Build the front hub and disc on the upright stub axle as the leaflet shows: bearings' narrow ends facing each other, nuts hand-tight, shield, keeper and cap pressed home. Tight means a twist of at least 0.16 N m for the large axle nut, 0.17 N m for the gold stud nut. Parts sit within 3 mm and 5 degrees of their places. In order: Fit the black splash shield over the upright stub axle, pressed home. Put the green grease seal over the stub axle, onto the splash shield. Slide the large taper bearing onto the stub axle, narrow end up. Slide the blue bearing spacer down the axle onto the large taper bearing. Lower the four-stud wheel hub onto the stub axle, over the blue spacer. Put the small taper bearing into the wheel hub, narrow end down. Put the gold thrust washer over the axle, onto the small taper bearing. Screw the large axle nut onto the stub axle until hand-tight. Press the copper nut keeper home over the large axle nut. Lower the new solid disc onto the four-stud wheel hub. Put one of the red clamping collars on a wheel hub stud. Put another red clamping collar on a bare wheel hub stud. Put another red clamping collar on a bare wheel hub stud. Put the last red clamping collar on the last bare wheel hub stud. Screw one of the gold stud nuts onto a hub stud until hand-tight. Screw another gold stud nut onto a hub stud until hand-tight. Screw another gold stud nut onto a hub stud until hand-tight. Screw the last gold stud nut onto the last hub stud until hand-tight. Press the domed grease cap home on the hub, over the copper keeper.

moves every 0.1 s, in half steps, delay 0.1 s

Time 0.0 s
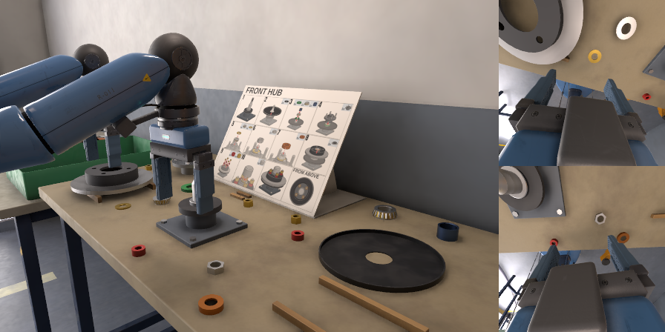C515 R477559399500600499576499435094e412526360 L416559471500600500576500435094e347518436

hold
R500494500 L500494500
R500480500e500482500 L500480500e500482500
R500464500e500464500 L500464500e500464500
R500454500e500456500 L498454499e500456500
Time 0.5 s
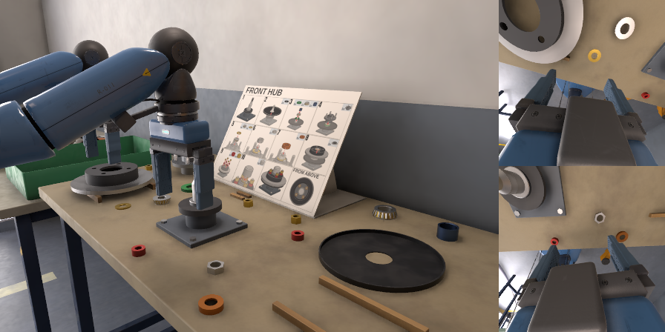C515 R477555399500600499576499435094e412522360 L417554471500600500576500435094e347514436

R498454499e500458500 L498454499e500458500
R498460499e500460500 L498460499e500460500
R500474500e498468499 L500474500e498468499
L500492500
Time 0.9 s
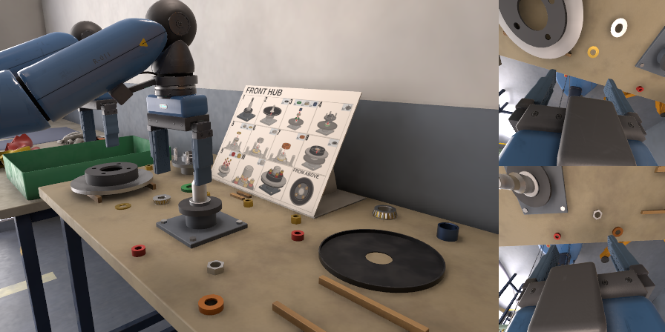C515 R477546399500600499576499435094e412513360 L416546471500600500576500435094e347506436

R500500500
hold
hold
hold
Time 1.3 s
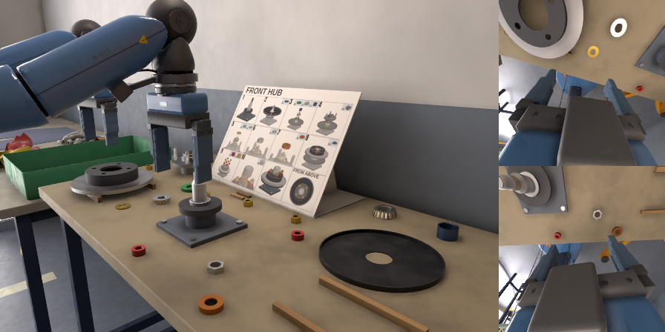C515 R477547399500600499576499435094e412513360 L416546471500600500576500435094e347506436

B501499500
B504494499
B508486497
B513478495
B518471493
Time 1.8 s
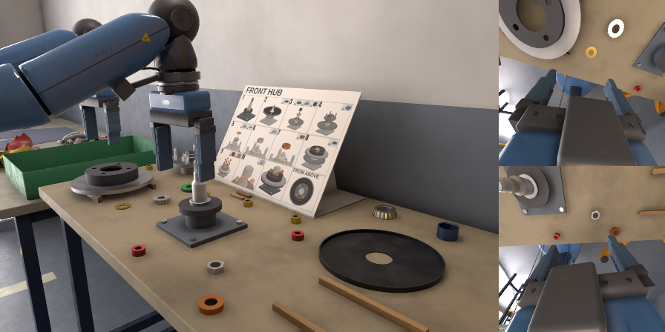C515 R479546398501600499575499434094e416513359 L419546470501600500576499435094e350506435

B522464491
B525457489
B528452489
B530449488
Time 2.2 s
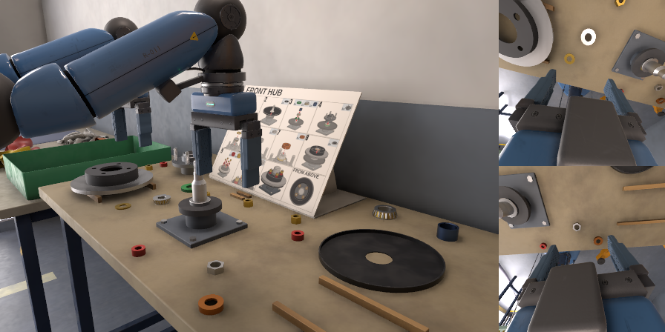C515 R499546391501600499574499432094e433513354 L441546465500600500574500433094e370506432

B531446487
B533444487
B534443487
B533444486
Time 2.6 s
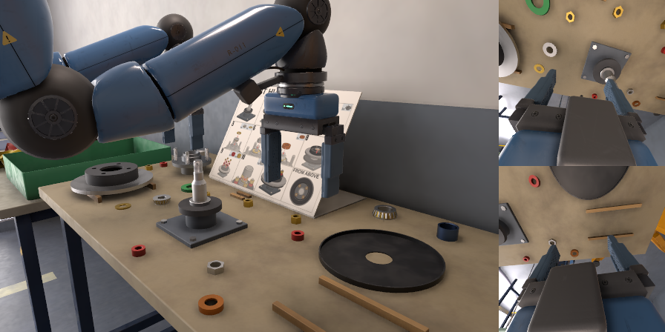C515 R531546378500600499571499429094e467513342 L475546454500600500571500430094e407506423

B531446487
B530449488
B528453489
B525459490
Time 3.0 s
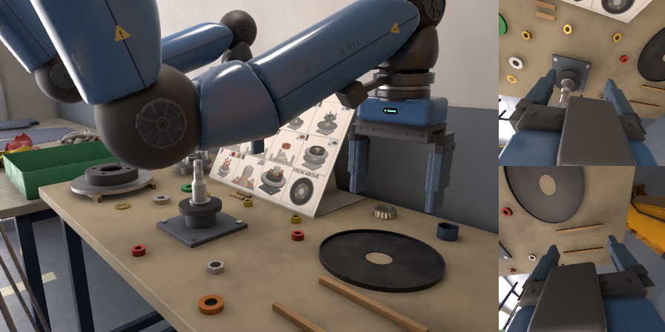C515 R556547367500600499568500427094e486513335 L503546444500600500568500427094e429506417

B521465491
B517471493
B513478495
B509486497
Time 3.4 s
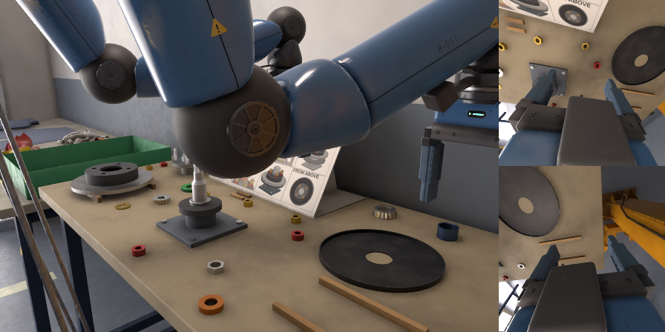C515 R574547357500600499566500425094e504513327 L524546437500600500566500425094e449506412

hold
hold
hold
hold
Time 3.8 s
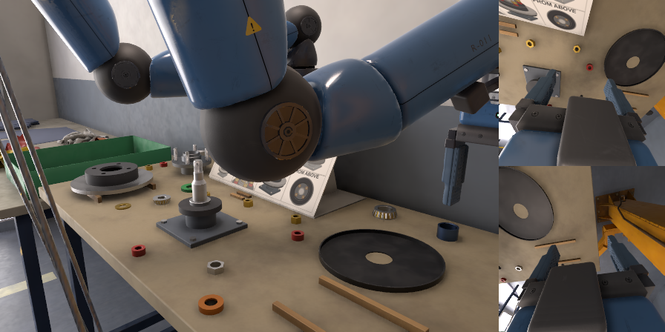C515 R578547355500600499566500424094e508513326 L528546435500600500566500425094e454506410

hold
hold
R508524521500494500460 L513524486500494500460
R508546547500488500460 L518546473500488500460
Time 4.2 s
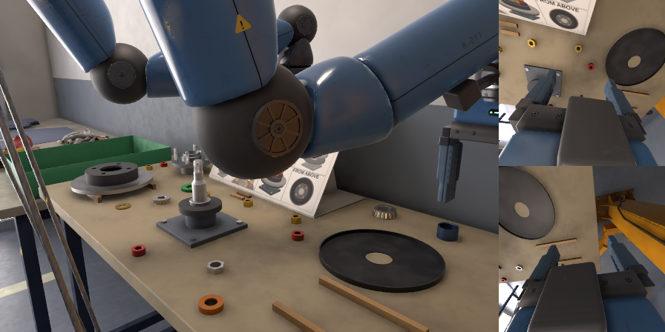C515 R578547356500600499566499425094e508513327 L528547435500600500567500425094e454506410

R507560564500484500460 L521562463500484500460
R507566573502482501460 L525570458500482500500
R508570576502482501460 L528574456500482500460
R511572575503482499468 L530574456501482498460
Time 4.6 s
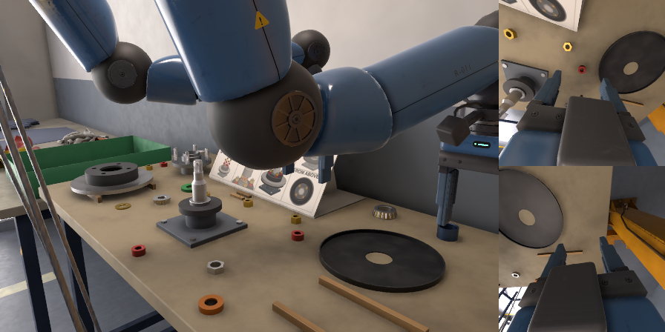C515 R580561371500600499575500434054e512511332 L533561426499600500575501434061e457505407

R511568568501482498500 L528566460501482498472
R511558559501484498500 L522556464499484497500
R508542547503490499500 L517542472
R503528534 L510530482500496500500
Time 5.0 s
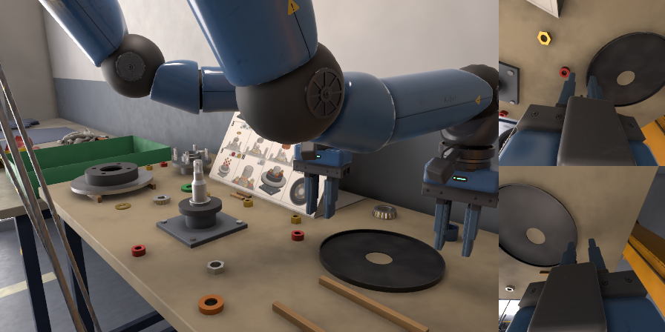C515 R582574383500600499582500443026e516507338 L538574419500600500582500443026e460502405

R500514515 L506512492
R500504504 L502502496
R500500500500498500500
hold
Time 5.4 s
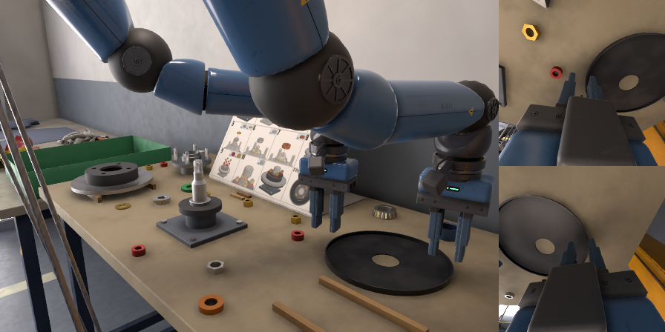C515 R582578388500600500583500444026e519506341 L540578416500600500583500445026e463501404

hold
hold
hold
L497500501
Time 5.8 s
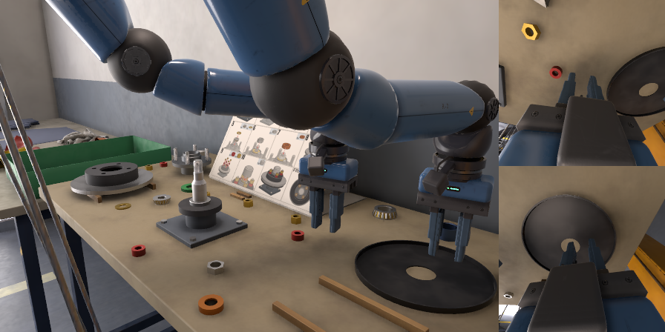C515 R582578388500600500584500445026e519505341 L540578416500600500583500445026e463501404

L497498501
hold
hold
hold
